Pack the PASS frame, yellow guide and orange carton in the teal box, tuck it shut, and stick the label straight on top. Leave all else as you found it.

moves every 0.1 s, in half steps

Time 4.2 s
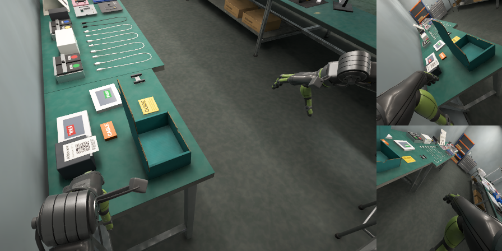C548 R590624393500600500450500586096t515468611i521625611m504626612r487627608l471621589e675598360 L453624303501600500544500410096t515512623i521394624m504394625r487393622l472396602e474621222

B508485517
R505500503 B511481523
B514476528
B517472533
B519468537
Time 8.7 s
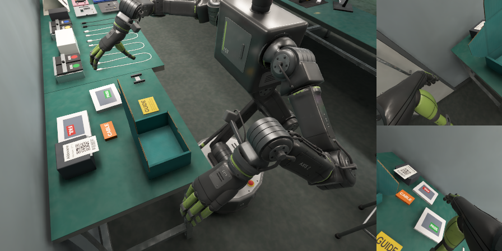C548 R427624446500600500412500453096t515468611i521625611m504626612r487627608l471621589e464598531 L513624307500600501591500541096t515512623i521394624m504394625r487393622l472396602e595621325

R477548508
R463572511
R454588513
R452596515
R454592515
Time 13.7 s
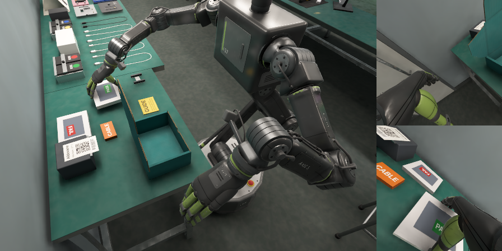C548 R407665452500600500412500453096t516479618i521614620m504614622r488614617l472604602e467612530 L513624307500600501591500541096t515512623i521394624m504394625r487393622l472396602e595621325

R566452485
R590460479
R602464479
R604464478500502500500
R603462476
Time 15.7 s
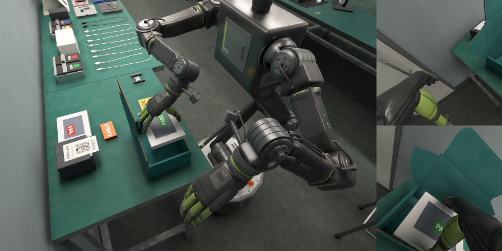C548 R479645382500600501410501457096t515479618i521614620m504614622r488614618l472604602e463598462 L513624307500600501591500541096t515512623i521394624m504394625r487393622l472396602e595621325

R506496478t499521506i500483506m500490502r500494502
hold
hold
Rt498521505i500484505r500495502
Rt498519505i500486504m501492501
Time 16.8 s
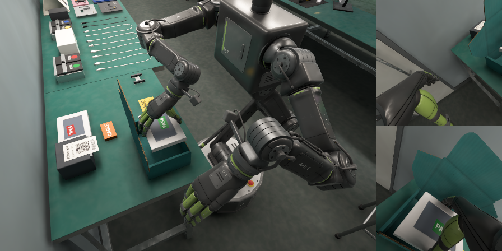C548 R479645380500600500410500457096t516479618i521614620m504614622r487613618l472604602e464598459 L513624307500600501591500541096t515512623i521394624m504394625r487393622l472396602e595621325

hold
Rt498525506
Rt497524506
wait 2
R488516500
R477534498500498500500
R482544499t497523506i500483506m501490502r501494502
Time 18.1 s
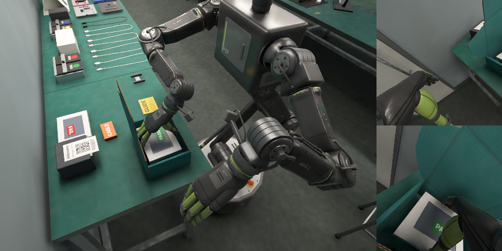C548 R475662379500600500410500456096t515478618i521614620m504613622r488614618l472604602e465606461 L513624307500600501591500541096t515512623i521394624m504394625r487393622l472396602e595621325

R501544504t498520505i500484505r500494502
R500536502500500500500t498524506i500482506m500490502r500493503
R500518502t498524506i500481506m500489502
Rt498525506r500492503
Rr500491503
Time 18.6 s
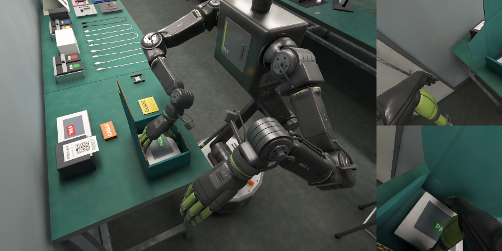C548 R475671379500600500410500456096t515479618i521614620m504614622r488614618l472604602e466611461 L513624307500600501591500541096t515512623i521394624m504394625r487393622l472396602e595621325

hold
Rt498524506i500482506
R500500502
R500504502
R503506504t498523505i500483505m500491501r500492503
R503506504t498522505i500484505
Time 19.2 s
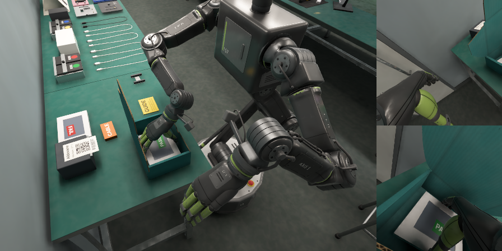C548 R475673379500600500410500456096t515479618i521614620m504614622r487614619l472604602e466612461 L513624307500600501591500541096t515512623i521394624m504394625r487393622l472396602e595621325

R500506502
R500496502
Rt498523506i500481506m501489502r501491503
hold
hold
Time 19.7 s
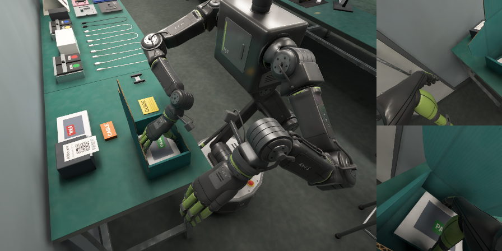C548 R475673379500600500410500456096t516479618i521614620m504613622r488613619l472604602e466612461 L513624307500600501591500541096t515512623i521394624m504394625r487393622l472396602e595621325

hold
hold
R518498511
R534498518t497523506i500483506m500491502
R541498521
R543498522
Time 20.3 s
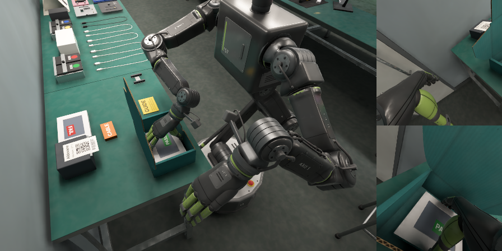C548 R481673383500600499410500456096t515478618i521614620m504614622r488613619l472604602e467612461 L513624307500600501591500541096t515512623i521394624m504394625r487393622l472396602e595621325

R543498520t497520505i500484505r500492502
R536498518t497518505i500485505r500493502
R521498512t497517504i500486504m500492501
Rt497516504r500494502
hold
Rt497521505i500483505m500490501r501493502
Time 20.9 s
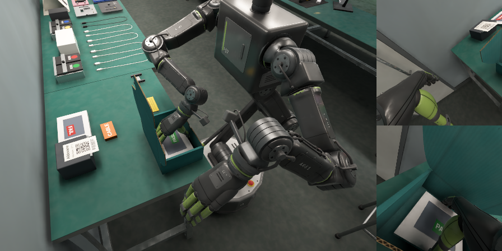C548 R487673385500600500410500456096t516479618i521614620m504614622r488614618l472604602e467613461 L513624307500600501591500541096t515512623i521394624m504394625r487393622l472396602e595621325

R500498502t502519506i500487505m500492502r500494502
Rt498506502i500496502m500497501r500498501
Rt500499499i500501499m500501499r500501499l500501499
Rt498497498i500503498m500503498r500503498l500503498
Rt499496497i500503497m500503497r500504497l500504497
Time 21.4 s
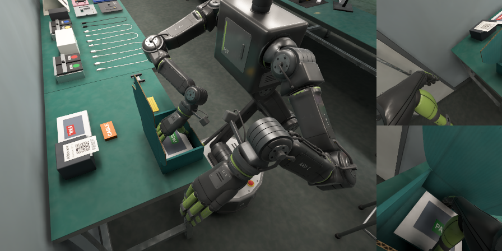C548 R487673385500600500410500456096t516477617i521617618m504616620r488616617l472606601e467613461 L513624307500600501591500541096t515512623i521394624m504394625r487393622l472396602e595621325

Rt500497498m500503498r500503498
Rt499497498
R500494502t500496498i500501500
R500490502m500504498
R500480502t500495497
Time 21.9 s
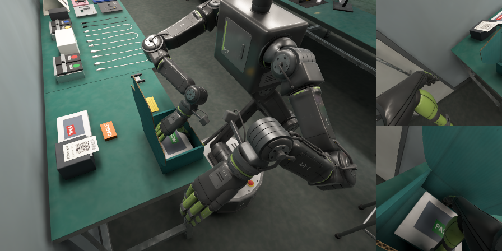C548 R487672385500600500410500456096t515477617i521619616m504617619r488618615l472608599e467613461 L513624307500600501591500541096t515512623i521394624m504394625r487393622l472396602e595621325

R500470502t501494497
R502462502m500504499
R503460504t500496498i500496502m500501500r500496502l500504498
R503472504t500505502i500494503m500497501r500500499l500507495
Rt500512505i500491504m500495501
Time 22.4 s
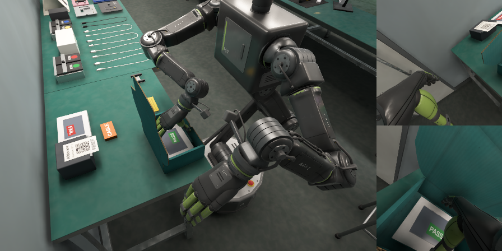C548 R488664385500600500410500456096t515478617i521615619m504615620r488617615l472613596e466609460 L513624307500600501591500541096t515512623i521394624m504394625r487393622l472396602e595621325

Rt500516506i500492503m500496501r500502499
Rt500496498i500504498m500503499
hold
hold
Rm500501499
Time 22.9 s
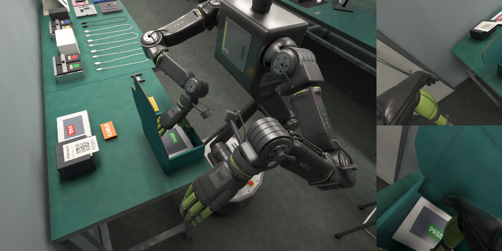C548 R488664385500600500410500456096t515477617i521617618m504616620r487618615l472615595e466609460 L513624307500600501591500541096t515512623i521394624m504394625r487393622l472396602e595621325

Rt500501502i498497502m500487501r500492503l500499501
Rt501506504i496493504m500449491r500464502l501479511
Rt501510505i495490505m501434468r501428477l505444507
Rt500509504i496492504m502449456r502437456l507429478
Rt499506503m502479470r501465453l505451456
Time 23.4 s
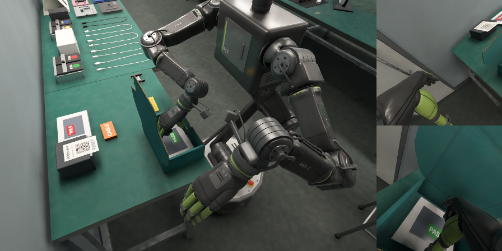C548 R487664385500600500410500456075t516486622i516607623m505546583r489543584l478545589e466609460 L513624307500600501591500541096t515512623i521394624m504394625r487393622l472396602e595621325

Rr501492473l502482463
Rm500499494l500499482
Rr501499497l501500497
R500486502t500513502i500488502r500500498l501500497e502502498
R500466502m500500499
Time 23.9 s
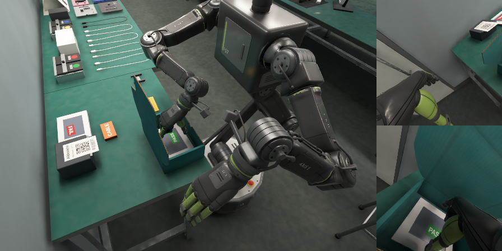C548 R487662385500600500410500456061t515495625i515598625m506544574r490540567l479539561e466609460 L513624307500600501591500541096t515512623i521394624m504394625r487393622l472396602e595621325

R501450504t500512500i500487500
R500440508t500508496i500491494l500500499e489452498
R492444524t500506495i500495497e482442512
R481454548t500504494i500498495
R471472575500502500500t500503502i500497501l500500499
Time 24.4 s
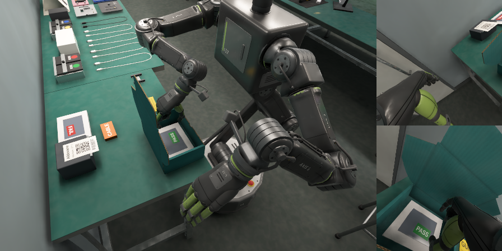C548 R484649392500600500410500456043t515507619i515586621m506544574r490540566l479539560e462598464 L513624307500600501591500541096t515512623i521394624m504394625r487393622l472396602e595621325

R461484593t500499501i500499498
R456494602500502500500t500499499
R454498602502502500500t499500496
R452502601502502500500l501500500
R450506599502504500500t500500499
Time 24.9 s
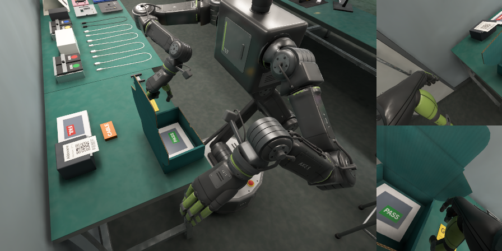C548 R471649420500600500409500458042t515508618i515586619m506544574r490540566l479539559e455595493 L513624307500600501591500541096t515512623i521394624m504394625r487393622l472396602e595621325

R449516593
R447530585500504500500
R454536570
R467532549
R481520528500502502500
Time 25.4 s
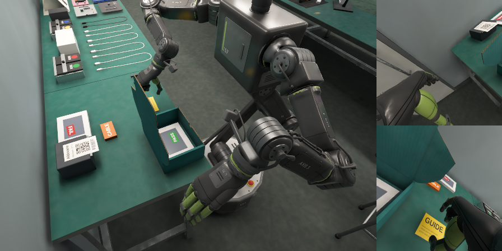C548 R459657438500600500408500460042t515507619i515586619m506544574r490540566l479539559e459597520 L513624307500600501591500541096t515512623i521394624m504394625r487393622l472396602e595621325

R492508512
hold
hold
hold
hold
R494516511
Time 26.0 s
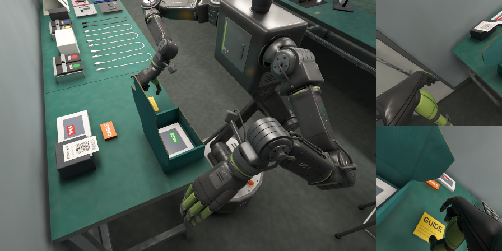C548 R459657438500600500408500461042t515507619i515586619m506544574r490540566l479539559e460597521 L513624307500600501591500541096t515512623i521394624m504394625r487393622l472396602e595621325

R488536523
R489546527
R490546522
R494542513
R499532506
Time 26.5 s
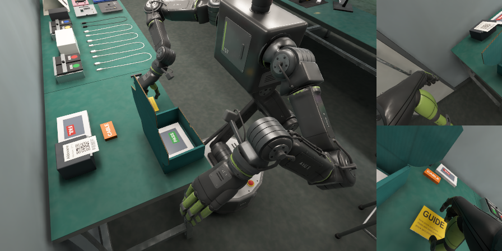C548 R456669443500600500408500461042t515507619i515586619m506544574r490540566l479539559e462602526 L513624307500600501591500541096t515512623i521394624m504394625r487393622l472396602e595621325

R500516502
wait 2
R500498502
hold
R500504502
R500508502
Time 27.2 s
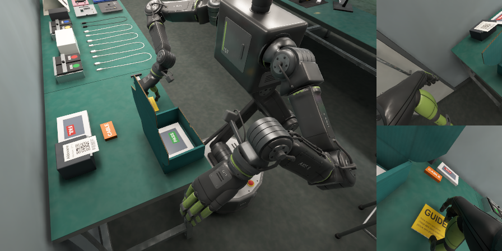C548 R456672443500600500408500461042t515507619i515586619m506544574r490540566l479539559e462603526 L513624307500600501591500541096t515512623i521394624m504394625r487393622l472396602e595621325

R502510502
R502510502
R500510502
R500510502
R501510504
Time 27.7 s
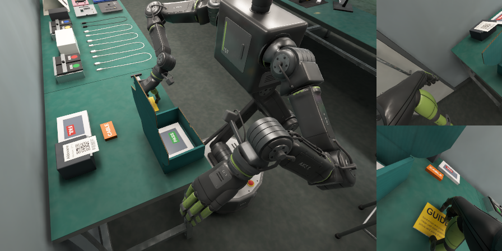C548 R456674443500600500408500461042t515507619i515586619m506544574r490540566l479539559e463605525 L513624307500600501591500541096t515512623i521394624m504394625r487393622l472396602e595621325

R501510504
R500498502
hold
R500498502i499500500
hold
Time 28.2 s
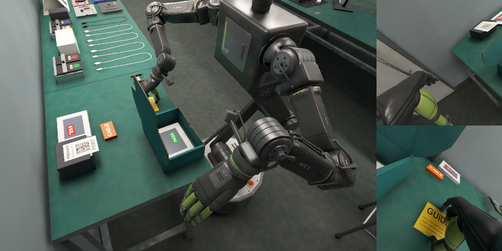C548 R456675443500600500408500461043t515507618i515586619m506544574r490540566l479539559e463605525 L513624307500600501591500541096t515512623i521394624m504394625r487393622l472396602e595621325

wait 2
R501502504t499500500
R501506504
hold
Ri501500501
hold
Rt500501500
Ri500495494
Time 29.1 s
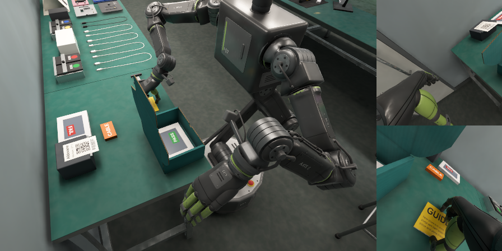C548 R456675443499600500408499461043t515507618i515586619m506544574r490540566l479539559e463605526 L513624307500600501591500541096t515512623i521394624m504394625r487393622l472396602e595621325

R500506502502502498500i500495493
R500506502i500495493
Rt501506500i501495503m500500499
R503506504t501507499i501494504m500500497r500500498l500500498
Rt501507500r500500497
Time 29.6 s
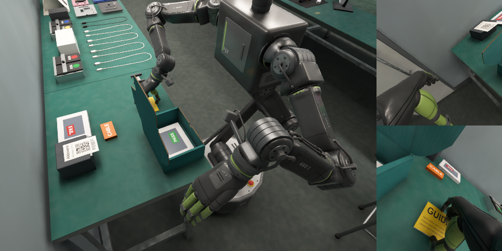C548 R456676443501600501408501462042t515507618i515585616m506544574r490540566l479539559e463605525 L513624307500600501591500541096t515512623i521394624m504394625r487393622l472396602e595621325

Rt501507500i501493500m500500497l500500498
Rt501508499i501492499m500500497r500500497l500501498
hold
R503504504t501510499i501490499m500500497r500501497l501501498
R503496504
R503486504t500510499i501488498m500500497r500501498l500501498
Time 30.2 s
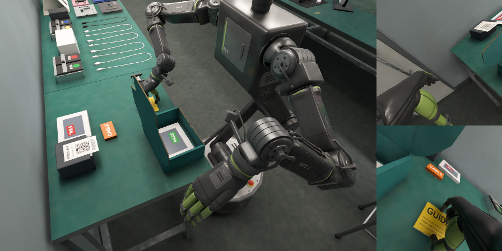C548 R456675443500600501408501462039t515510617i515585617m506544568r490541561l479540555e463605525 L513624307500600501591500541096t515512623i521394624m504394625r487393622l472396602e595621325

R500470502
R504458497t500513499i501488498m501501498r500501498l500501498
R513450481500498500500t500514499i501487498m501501498r500501498
R523442461t500515498r500501498l500500498
R534438443500496500500
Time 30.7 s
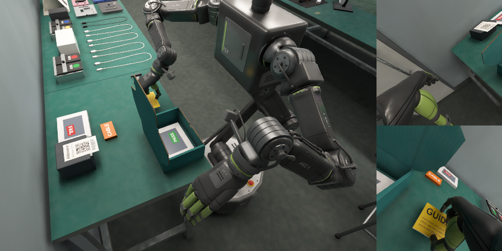C548 R457666440501600501408501461040t515509617i515584617m507545564r490542558l478542553e460601521 L513624307500600501591500541096t515512623i521394624m504394625r487393622l472396602e595621325

R542436431500494500500t501515498m500500499r500501498l500500499
R545438426
R547444424500496500500
R550458419500494500500
R551472415
